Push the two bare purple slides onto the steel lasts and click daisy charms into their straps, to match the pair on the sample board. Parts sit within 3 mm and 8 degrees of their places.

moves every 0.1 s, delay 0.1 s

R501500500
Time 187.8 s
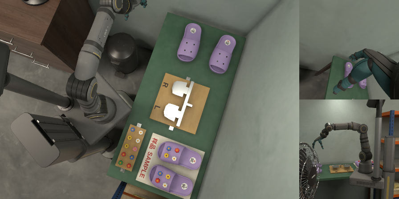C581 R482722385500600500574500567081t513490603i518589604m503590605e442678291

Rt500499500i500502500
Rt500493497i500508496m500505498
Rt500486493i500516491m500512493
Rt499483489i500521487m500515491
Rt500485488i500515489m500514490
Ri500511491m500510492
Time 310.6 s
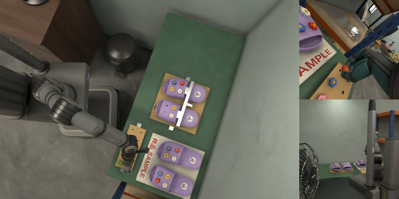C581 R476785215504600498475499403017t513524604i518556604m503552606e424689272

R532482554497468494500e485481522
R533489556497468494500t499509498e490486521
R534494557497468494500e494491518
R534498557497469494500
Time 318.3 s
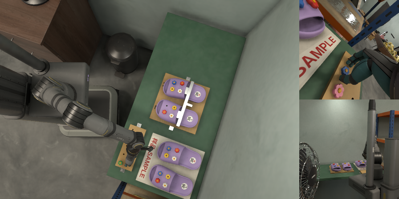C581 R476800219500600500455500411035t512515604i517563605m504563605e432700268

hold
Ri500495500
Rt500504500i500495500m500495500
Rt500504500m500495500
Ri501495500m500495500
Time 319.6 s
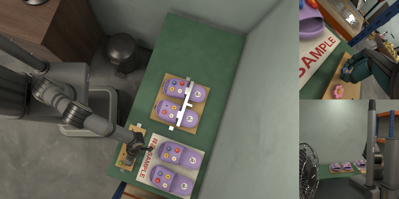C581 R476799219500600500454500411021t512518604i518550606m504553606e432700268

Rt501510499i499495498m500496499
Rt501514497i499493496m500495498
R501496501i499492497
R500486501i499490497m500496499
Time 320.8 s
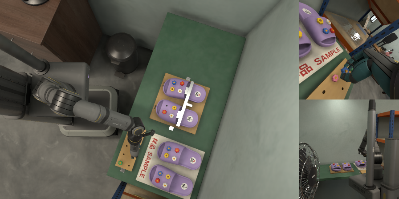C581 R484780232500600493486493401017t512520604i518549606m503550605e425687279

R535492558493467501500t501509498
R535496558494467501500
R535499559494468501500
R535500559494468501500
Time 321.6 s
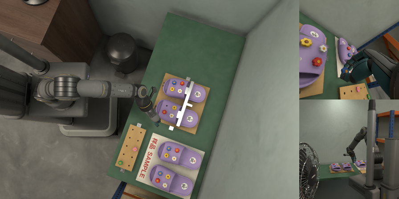C581 R508777272507598480559479422017t513520604i518549606m503550605e428686292

R528505547495473500500t501512497i499491497
R522503537497479500500t501513497m501497499
R514502524498487500500
R507501512499493500500t501511498i500492497
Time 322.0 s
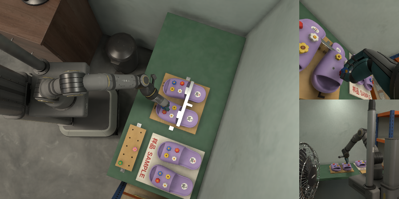C581 R518779288514596477581476446017t512520604i518549606m503550605e431689296

Rt501509499i500493498
R501500500
Rt501510498
hold
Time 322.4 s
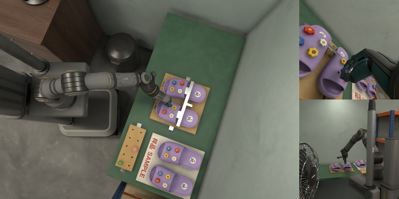C581 R520779292515596477584475452017t512520605i518549606m504550605e432689296

hold
hold
R501504498501503499500e504504497
R503508497501506499500
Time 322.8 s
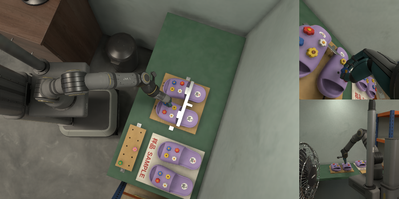C581 R520779292515596477584475452017t512520605i518549606m504551605e432689296

R505512495502508498500
R506513495502508498500
R504511495502507498500
R503509497
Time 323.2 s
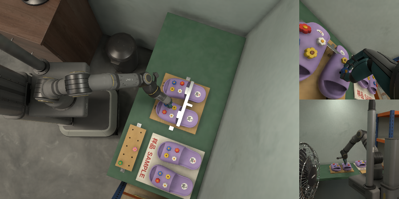C581 R522782290515596477579475445017t512520605i518549606m504551605e435692296

R502508497500502499500
R502507498
hold
hold
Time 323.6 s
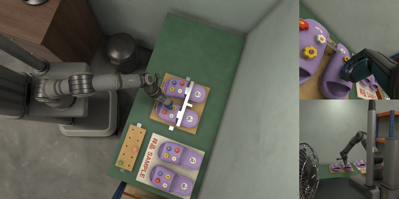C581 R523785290515596478577474442017t512520605i518549606m504550605e437695296

R500501499
hold
hold
hold
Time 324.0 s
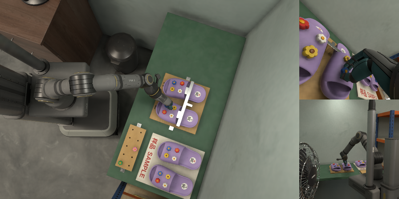C581 R523786289516596477577474442017t512520605i518549606m504550605e437695296

hold
R501504499t502512497i499493497
R502508498t502517495i499489495m500495497
R502510497t503520494i499487495m500494497
R502511497t503523492i499486494m500494497
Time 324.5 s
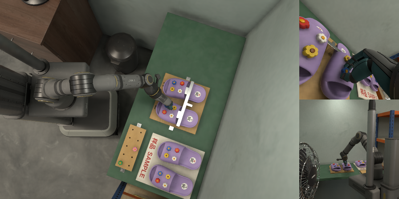C581 R523786289516596477577473442016t512520604i518548605m504550604e438696296

R502512496t504525491i498486494m500493497
R502513496t503526492i498484493
R502513496
hold
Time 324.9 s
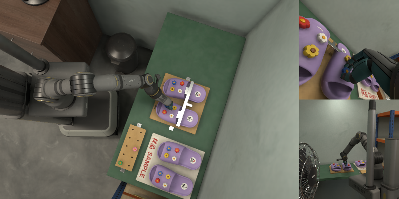C581 R523787289516596477577473442015t512521604i518548605m503549604e438696296

hold
hold
R502508496t502519494i497489495m500495498
R502505497t501507499i499497499m500498500
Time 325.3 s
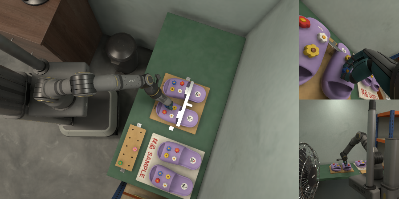C581 R523787289516596478577474442014t512521604i520546605m503550604e439697296

R501502497t500499500i500501500m501500500
R500499498t501499500i501502500m500501500
R500497499t500499500i501502500m500502500
R500494500t500498500i500502500m500503500
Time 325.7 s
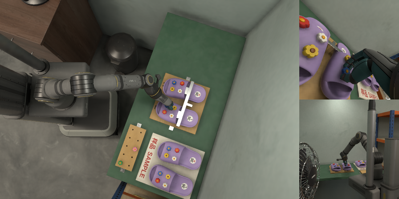C581 R523787289515596478577474442019t512518604i520549605m503551604e438696296

R498485502500500500500t500495500i500507500m500508500
R495476505t500490500i499516500m500513501
R486465510503500502500t501485500i499520500m500516501
R478457515506500504500t501484500i498521500m500518501
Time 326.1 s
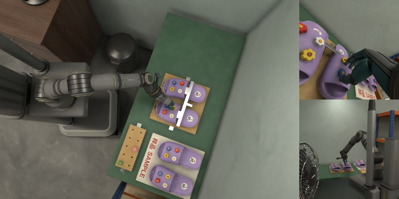C581 R522782290515596478577474442035t512512604i520559605m503560605e436694296

R468453518509500507500t501484500i498520500m500519500
R462453520511499508500t500486499i499517500m500518500
R460456520512499509500t500492500
R462459520512499508500t500498500
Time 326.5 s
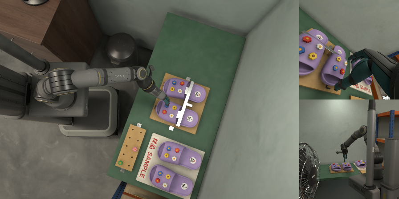C581 R511766297509599488579486440077t513493604i518584606m503582605e424683296

R469467516510500507500
R477475512508500506500i499500500
R487485507
hold
